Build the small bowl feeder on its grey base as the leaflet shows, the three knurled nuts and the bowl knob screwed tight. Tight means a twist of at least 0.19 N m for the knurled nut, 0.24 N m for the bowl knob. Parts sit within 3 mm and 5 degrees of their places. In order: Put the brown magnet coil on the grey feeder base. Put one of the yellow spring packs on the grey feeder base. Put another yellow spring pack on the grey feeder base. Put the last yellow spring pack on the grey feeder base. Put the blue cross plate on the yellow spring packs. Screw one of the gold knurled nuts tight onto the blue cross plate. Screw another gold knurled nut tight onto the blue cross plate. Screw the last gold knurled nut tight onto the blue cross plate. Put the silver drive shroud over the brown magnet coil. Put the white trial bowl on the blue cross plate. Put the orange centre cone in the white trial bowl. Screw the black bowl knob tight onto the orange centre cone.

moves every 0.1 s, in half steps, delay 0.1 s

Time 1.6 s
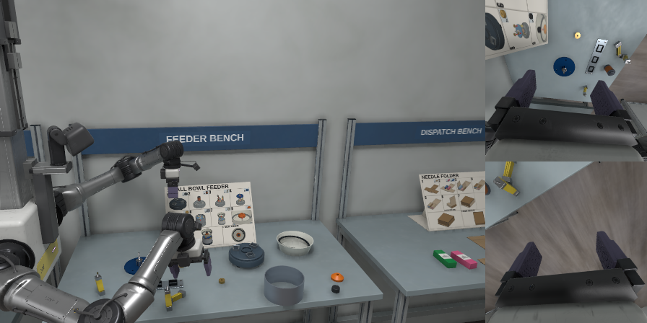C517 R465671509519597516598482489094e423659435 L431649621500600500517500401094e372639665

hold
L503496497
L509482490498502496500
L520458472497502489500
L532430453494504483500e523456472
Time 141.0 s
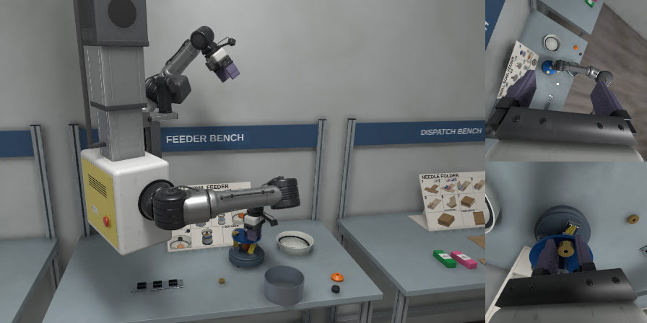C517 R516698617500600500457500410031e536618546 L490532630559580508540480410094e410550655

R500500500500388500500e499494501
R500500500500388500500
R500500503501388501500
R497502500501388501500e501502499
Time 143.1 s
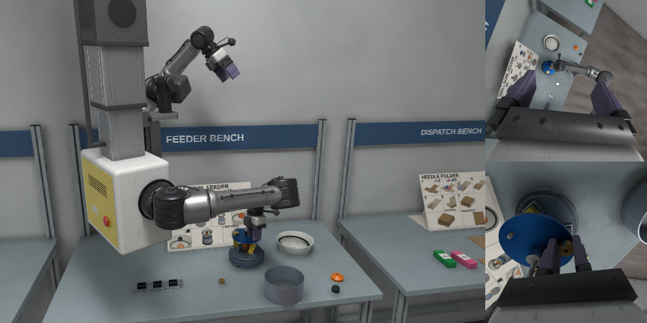C517 R516698617500600500545500411024e536618546 L490532630559580508540480410094e409550655

R500502500500610500500e500498500
R500502500500612500500
R500502500500610500500
R500502500501610499500e500498500
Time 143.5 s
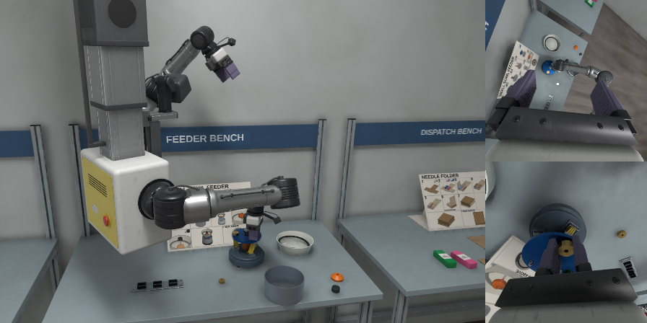C517 R516698617500600500464499407024e536618546 L490532630559580508540480410094e409550656

R500502500501612499500
R500502500500612500500
R500502500500610500500e500498500
R500502500500610500500
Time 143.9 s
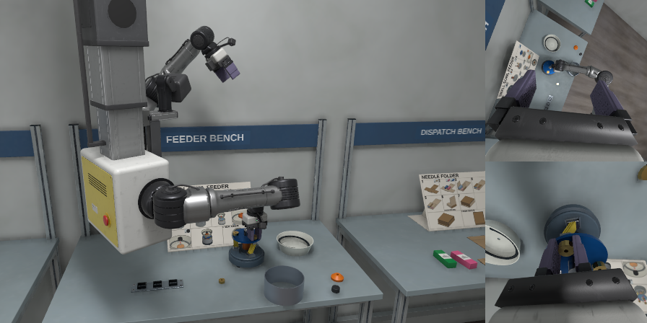C517 R516698617500600500407500464024e536619546 L490532630559580508540480410094e409550656

R500502500500610500500
R500502500500610500500e500502500
R500502500500610500500
R500502500500612500500
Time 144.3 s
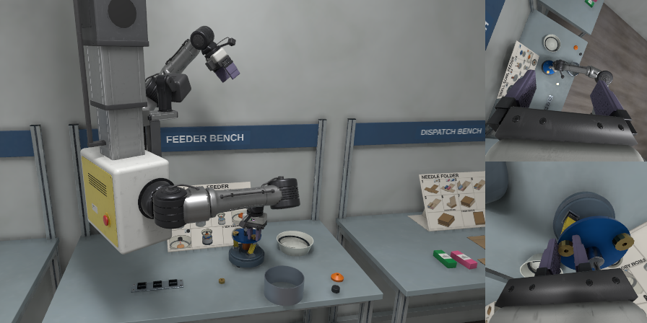C517 R516698617500600500410500544024e536618546 L490532630559580508540480410094e409550656

R500502500500612500500e500498500
R500502500500610500500
R500502500500610500500
R500502500500612500500e500502500
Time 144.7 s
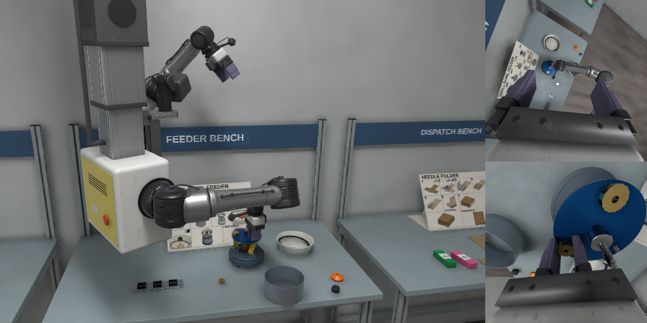C517 R516698617500600500472500596024e536618546 L490532630559580508540480410094e409550656

R500502500500612500500
R500502500500610500500
R500502500500604500514e500498500
R500502500500570500507
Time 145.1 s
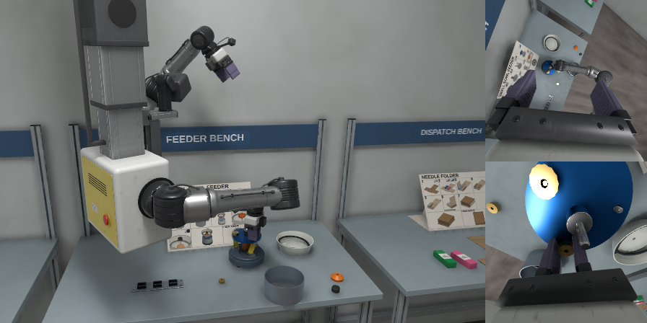C517 R516698617500600500552500586024e536619545 L490532630559580508540480410094e409550656

R500502500500532500500
hold
R500502500500494500500
R500500500500452500500
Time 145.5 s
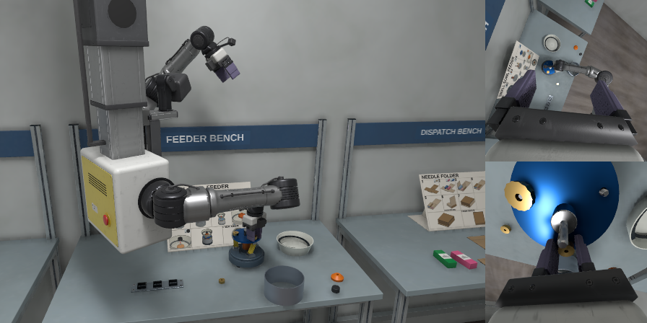C517 R516699617500600500570500571031e536619546 L490532630559580508540480410094e409550656

R500498500501410499500
R500498500501392499500e501498499
R500500500500390500500
R500498500500388500500e500496500
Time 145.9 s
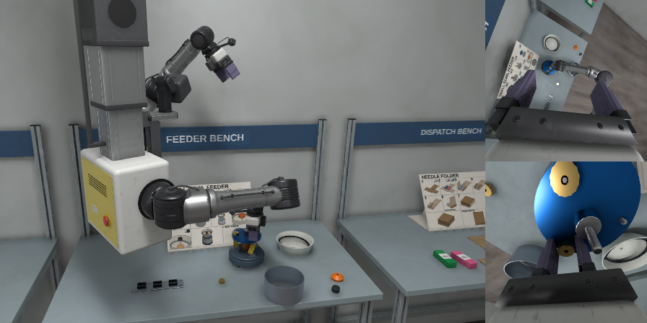C517 R516699617500600500513500599031e536619546 L490532630559580508540480410094e409550656

R500498500500388500500
R500500500500388500500
R500502500500390500500e500500500
R501500499500388500500
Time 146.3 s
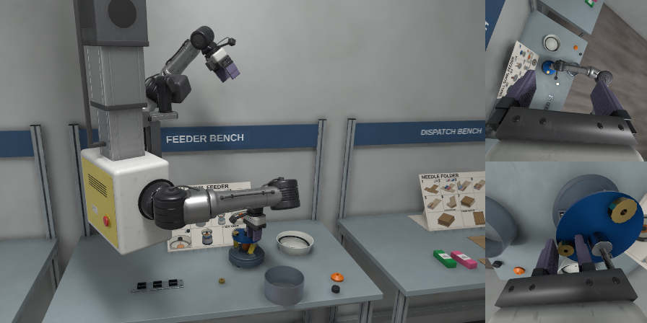C517 R516698617500600500435500576031e536619545 L490532630559580508540480410094e409550655

R501500499500388500500e500498500
R500500500500390500500
R500500500500390500500e500496500
R500500500500388500500
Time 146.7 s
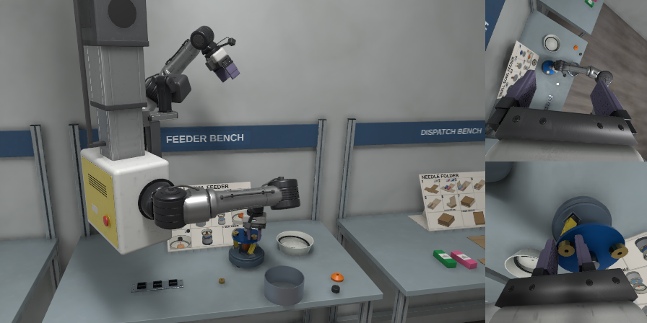C517 R516698617500600500400500502031e536619545 L490532630559580508540480410094e409550656

R500498500500388500500e500498500
R501500501500388500500
R501500501500388500500e500496500
R500500500500388500500
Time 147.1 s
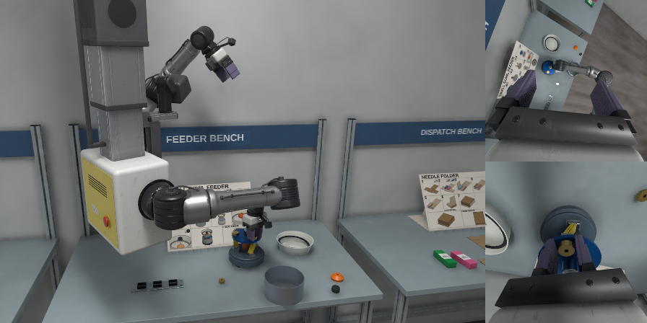C517 R516698617500600500432500427031e536619546 L490532630559580508540480410094e409550655

R500500500500388500500e499494501
R500500500500390500500
R500500503500390500500
R499502501500388500500e500502500
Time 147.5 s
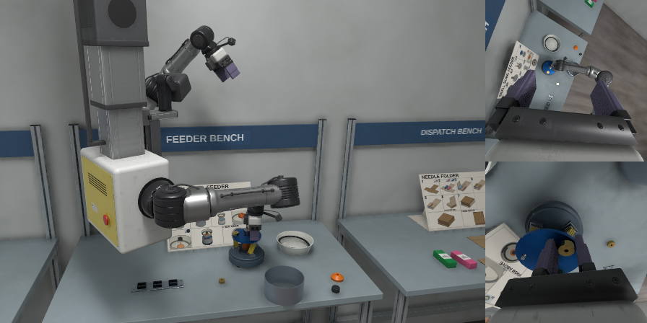C517 R516698617500600500508500400031e536618546 L490532630559580508540480410094e409549656

R500498500501388501500
R500498500501388501500e501498499
R500500500500390500500
R497500500500390500500e499496501
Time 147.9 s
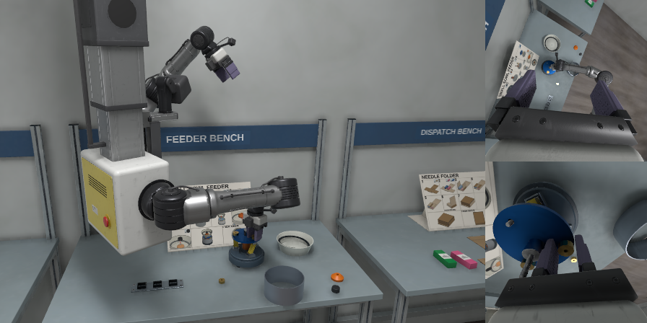C517 R516698617500600500580500440031e536618546 L490532630559580508540480410094e409550655

R499500501500396500469
R501502501501434499500
R499504499500476500500
hold
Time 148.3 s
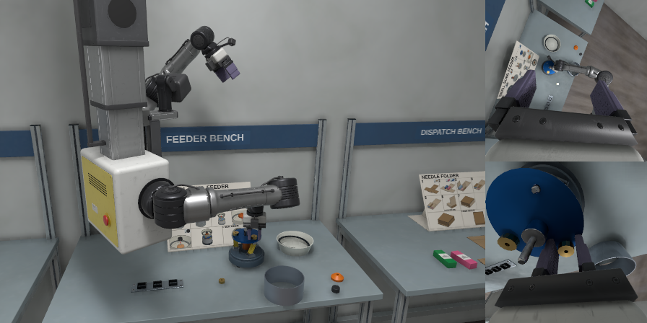C517 R516699617500600500600500496031e536618546 L490532630559580508540480410094e409550656

R501500501
hold
hold
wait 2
R500500500500546500500
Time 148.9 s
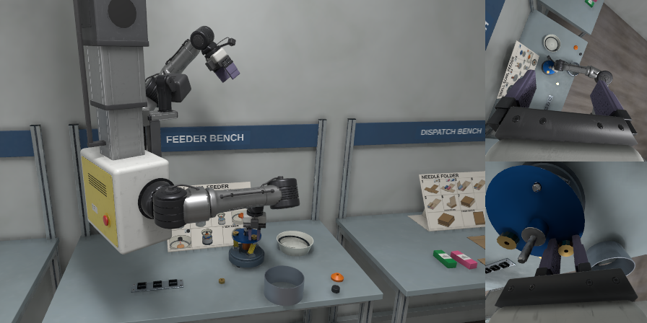C517 R516699617500600499600500496023e536618546 L490532630559580508540480410094e409550656

R500500500501592499500e501498499
R500500500501610499500
R501500499500610500500e500498500
R503500500500610500500
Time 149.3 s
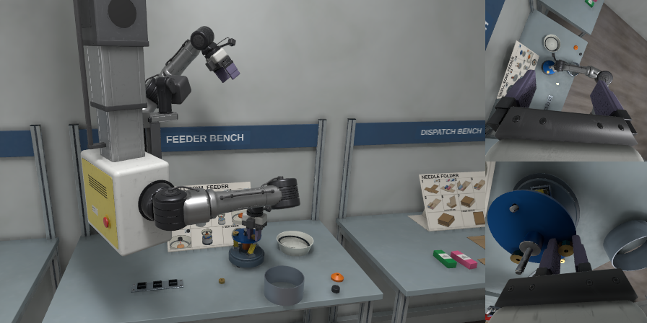C517 R516699617500600500583500445023e536619546 L490532630559580508540480410094e410551655

R503500500500612500500e500498500
R501500499500612500500
R500500500500610500500e500500500
R500500500500610500500
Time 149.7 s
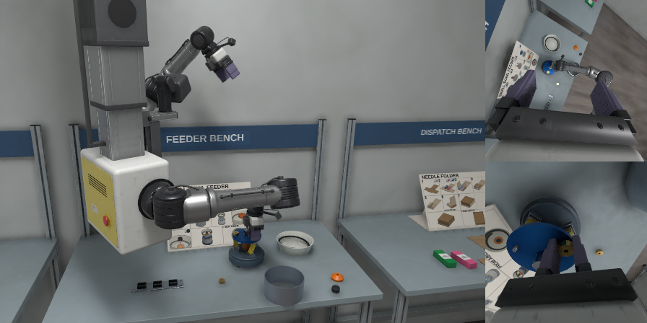C517 R516699617500600500515500401023e536618546 L490532630559580508540480410094e409550656

R500500500500610500500e500498500
R501500499500610500500
R501500499500612500500
R500500500500612500500e500498500
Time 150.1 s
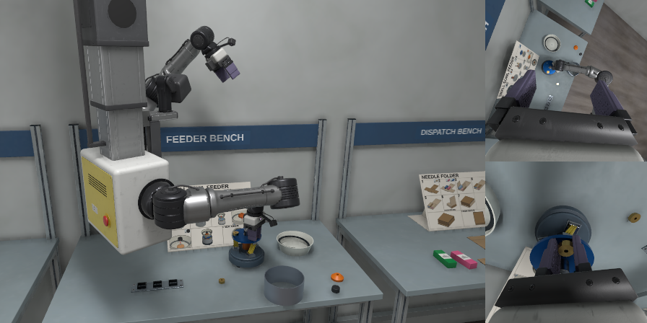C517 R516699617500600500438500422023e536618546 L490532630559580508540480410094e409550656

R500500500500610500500
R500500500500610500500
R500500500500612500500e500500500
R500500500500612500500
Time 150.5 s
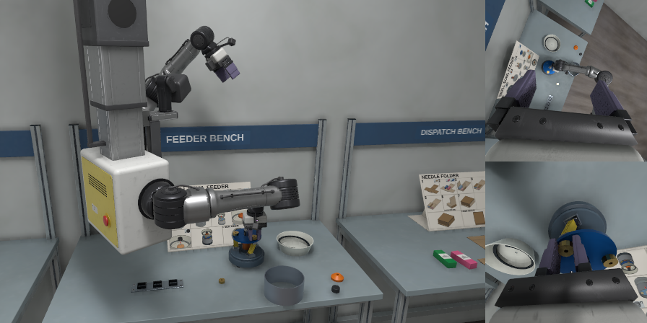C517 R516699617500600500400500493023e536619546 L490532630559580508540480410094e409550656

R500500500500610500500
R500500500500610500500e500496500
R500500500500610500500
R500500500500610500500
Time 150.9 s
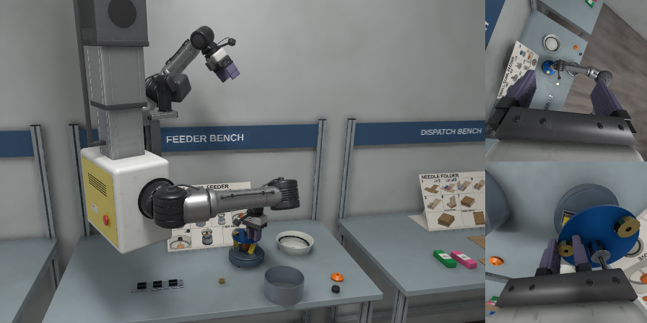C517 R516699617500600500428500570023e536619546 L490532630559580508540480410094e409550656

R500500500500610500500e501502499
R500500500500612500500
R500500500500612500500
R500500500500610500500e500498500
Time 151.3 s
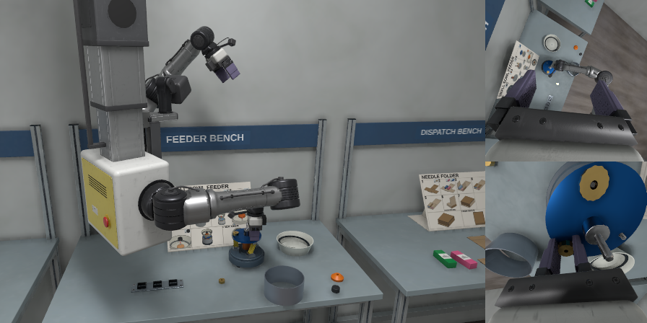C517 R516699617500600500503500600023e536619546 L490532631559580508540480410094e410551655

R500500500500604500514
R500500500500570500508
R500500500500532500500
hold
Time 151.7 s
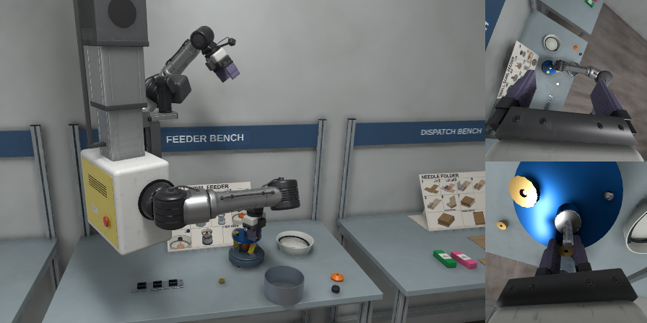C517 R516699617500600500567500574024e536619545 L490532630559580508540480410094e409550655

R500500500500494500500
R500500500500454500500
R500500500500412500500e500498500
R500500500500392500500
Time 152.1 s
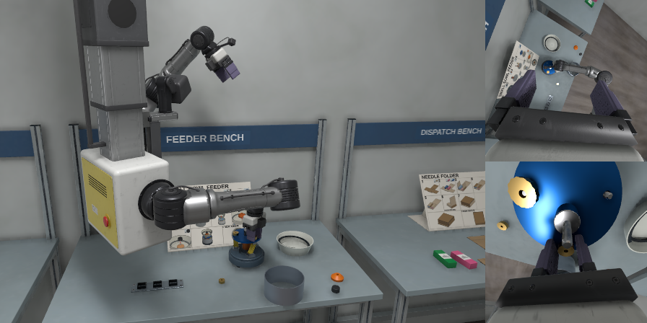C517 R516699617500600500559500581031e536620545 L490532630559580508540480410094e409550655

R500500500500388500500e500496500
R500500500500388500500
R500500500500388500500e499492501
R500500500500388500500
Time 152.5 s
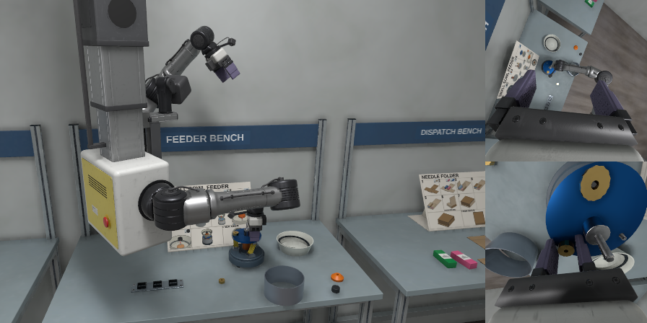C517 R516699617500600500481500598031e536619546 L490532630559580508540480410094e410551655

R500500500500388500500
R499502499500390500500e501500499
R501498499500390500500
R501498501500388500500e500500500
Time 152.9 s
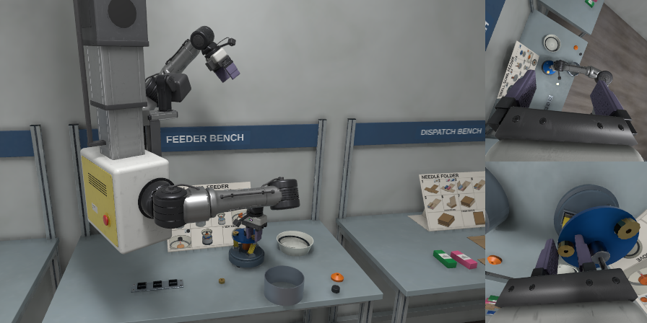C517 R516699617500600500414500552031e536619546 L490532630559580508540480410094e409550656

R501498501501388501500
R500500500500388500500e500498500
R499500499500390500500
R500500500500390500500e500498500
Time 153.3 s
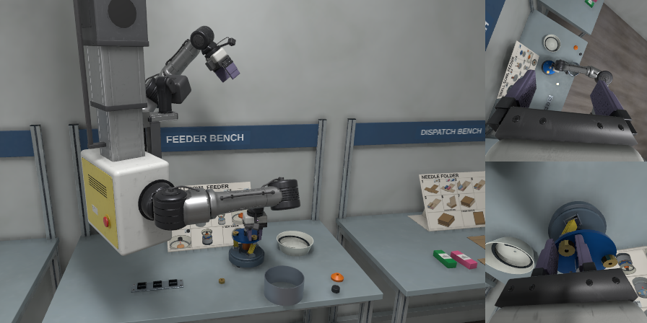C517 R516699617500600500404500471031e536619545 L490532630559580508540480410094e410550655

R501500501500388500500
R501500501500388500500e499494501
R500500500500390500500
R500500500500388500500
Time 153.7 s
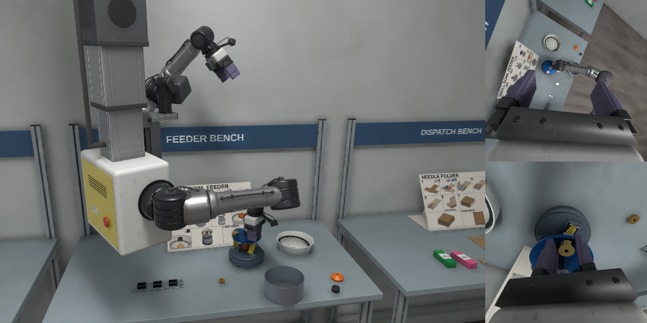C517 R516699617500600500457500410031e536619546 L490532630559580508540480410094e409550655

R500502500500388500500e500500500
R500500500501388501500
R500498503501388501500e500496500
R499500501500388500500
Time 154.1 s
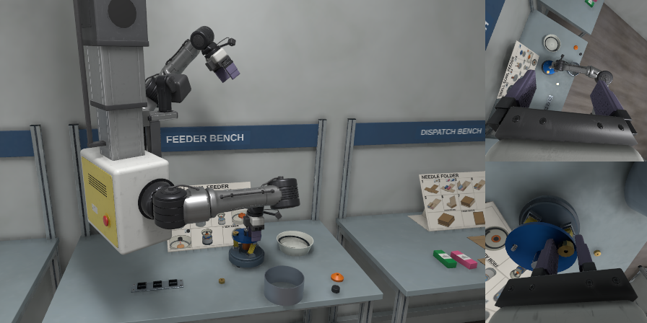C517 R516699617500600500539500408031e536619546 L490532630559580508540480410094e409550656

R499500501501390499500
R499500499500390500500e500498500
R501500499500396500469
R501500501500434500500
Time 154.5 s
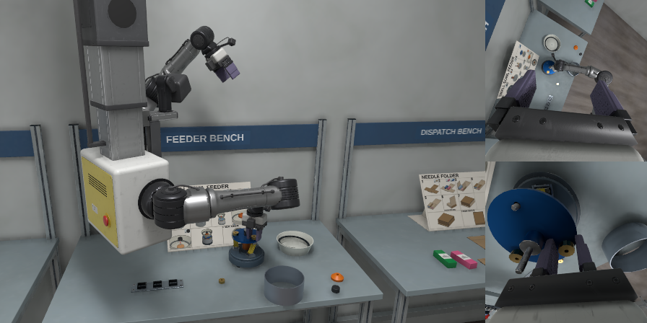C517 R516699617500600500594500467031e536618546 L490532630559580508540480410094e409550656

R500502500500476500500
hold
hold
hold
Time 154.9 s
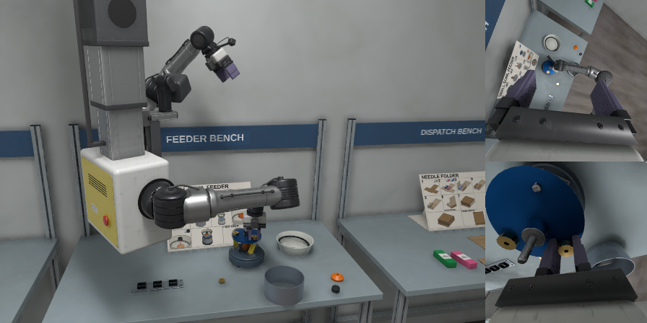C517 R516699617500600500600500496023e536619546 L490532630559580508540480410094e409550656

hold
R500502500500546500500e500496500
R500502500500592500500
R500502500500608500500
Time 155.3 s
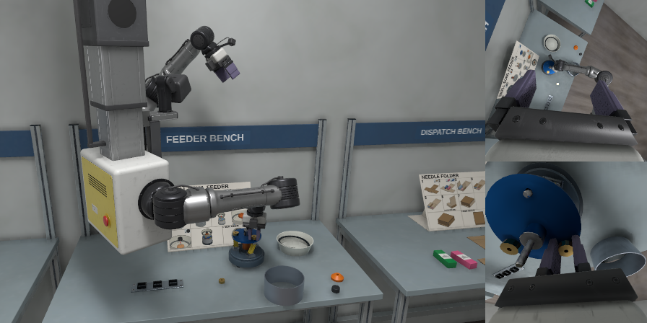C517 R516699617500600500596500473022e536618546 L490532630559580508540480410094e409550656

R500502500500608500500e500498500
R500502500500608500500
R500502500500610500500
R500502500500610500500e500502500
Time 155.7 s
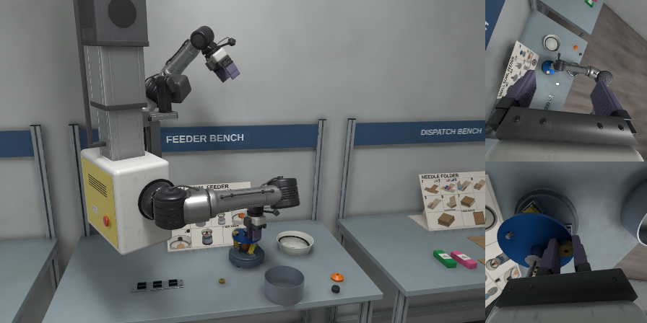C517 R516699617500600499547500412022e536618546 L490532630559580508540480410094e409550655

R500502500500608500500
R500502500501608499500
R500502500501608499500e500496500
R500502500500608500500
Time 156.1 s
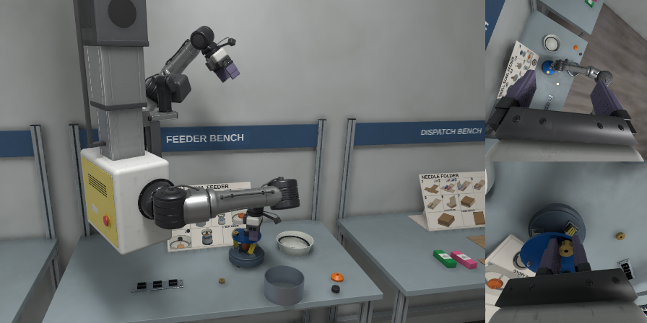C517 R516699617500600500467500405022e536619546 L490532630559580508540480410094e409550656

R500502500500608500500
R500502500501610499500e500500500
R500502500501610499500
R500502500500608500500
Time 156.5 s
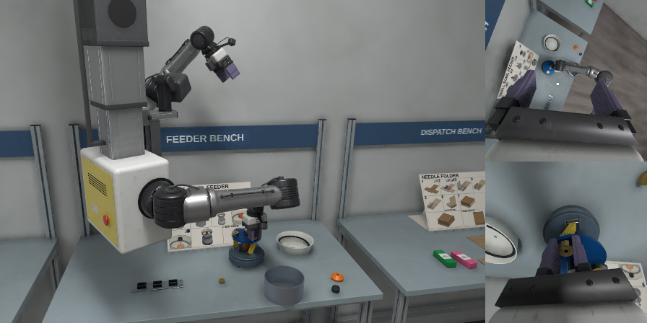C517 R516699617500600500409500459022e536618546 L490532630559580508540480410094e409550656

R500502500500608500500e501502499
R500502500500608500500
R500500500500608500500
R501500501500610500500e500502500
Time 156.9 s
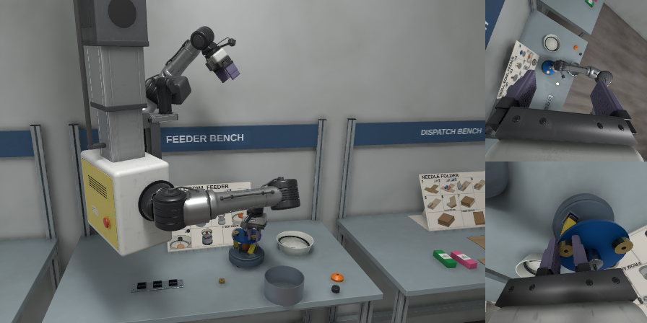C517 R516699617500600500407500538022e536619546 L490532630559580508540480410094e410551655

R501500501500610500500
R501500501500610500500e500500500
R501500501500610500500
R501500501500612500500e500498500
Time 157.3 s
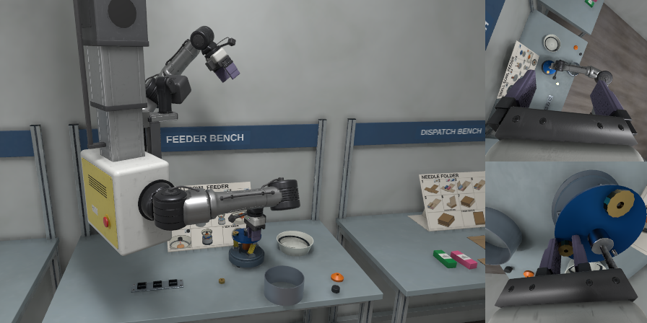C517 R516699617500600500463500593023e536619545 L490532630559580508540480410094e410550655

R500500500500612500500
R499500501500612500500e500500500
R499500501500604500500
R499500501500564500500
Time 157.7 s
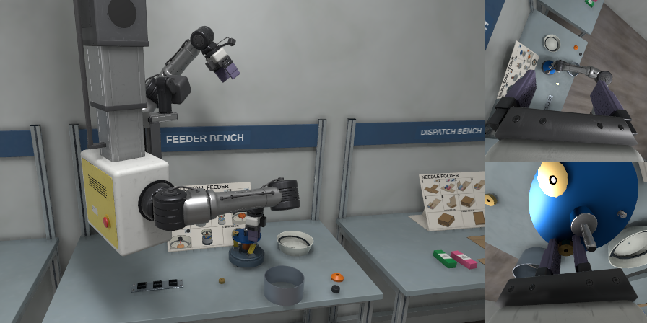C517 R516699617500600500543500590024e536619545 L490532630559580508540480410094e410551655

R500500503500524500500
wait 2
R501500501500502500515
R501500501500502500507
hold
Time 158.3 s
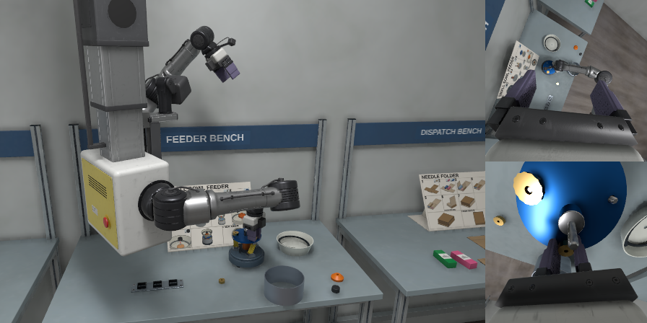C517 R516699617500600500559500581024e536620546 L490532630559580508540480410094e410551655

hold
hold
hold
hold
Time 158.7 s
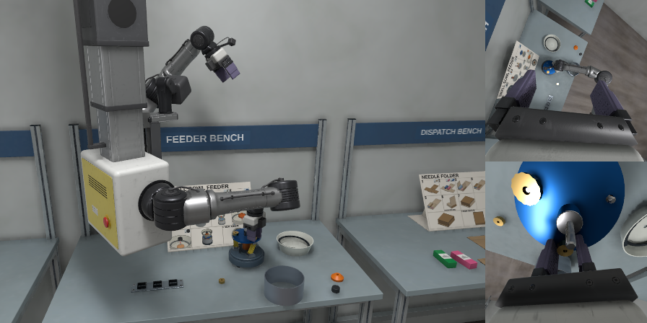C517 R516699617500600500560500580031e536620546 L490532630559580508540480410094e410551655

hold
R500490500
R500478500500496500500
R500464500500484500500
R500454500500470500513
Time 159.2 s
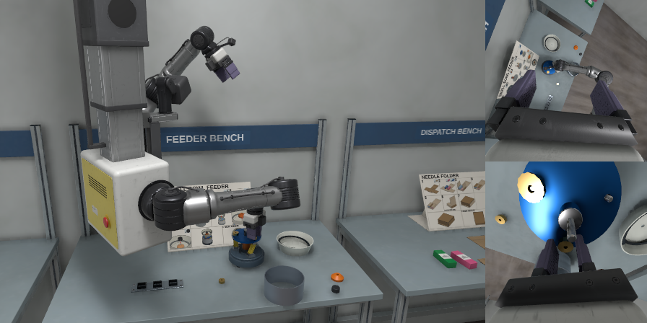C517 R516696617500600500557500582031e536619545 L490532630559580508540480410094e410551655

R500448500500446500500
R497450497500422500500e502470491
R488462489500406500500e504472487
R479480478500396500500e505488486
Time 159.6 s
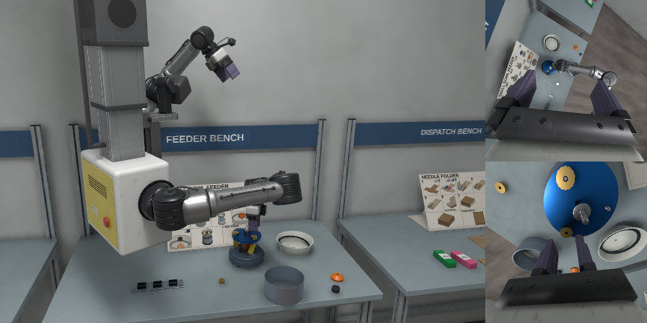C517 R515685617500600500515500599037e537613543 L490532630559580508540480410094e410551655

R466508463500394500500e508502480
R453534451499394501500e509516478
R442562441499396501500e508526483
R439576436500398500500e505534491
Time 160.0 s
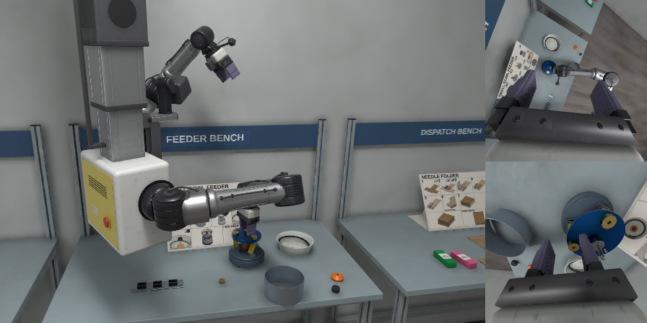C517 R507689608500600500439500580044e539613539 L490532630559580508540480410094e410551655

R438582435500400500500e501536496
R439582436500400500500e499538501
R441580440500404500500e497538506
R442574441499410501500e493536513
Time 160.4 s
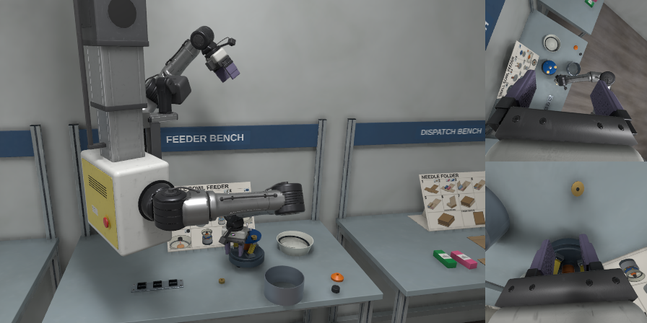C517 R494706594500600500401500516044e539620538 L490532630559580508540480410094e410551655

R451562450499422501500e491532516
R463550460500438500500e491526516
R475534474500458500500e495526506
R487520485500478500500e498524496
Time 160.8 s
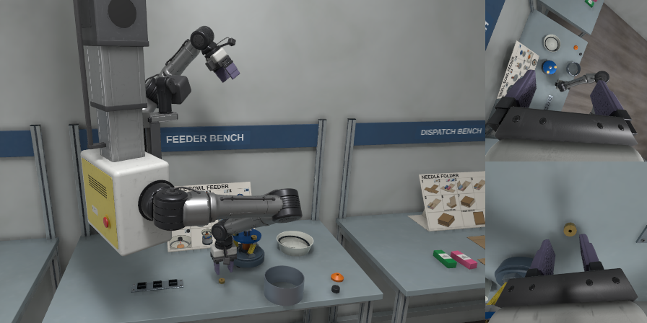C517 R484719584500600500407500463044e537627541 L490532630559580508540480410094e410551655

R495508493500492500500
R499502499500498500500
hold
hold
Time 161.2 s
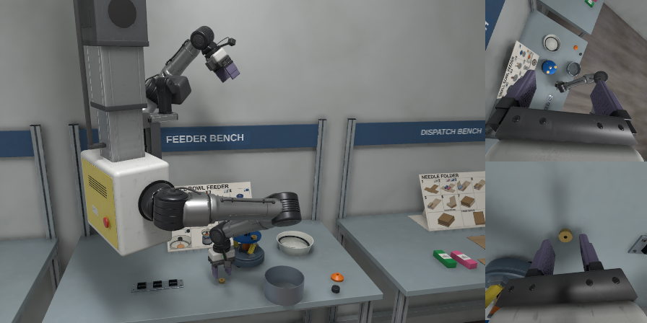C517 R483721583500600500410500457044e537630541 L490532630559580508540480410094e410551655

R501506499
R503516500
R501530501e498532490
R500536500e497548483
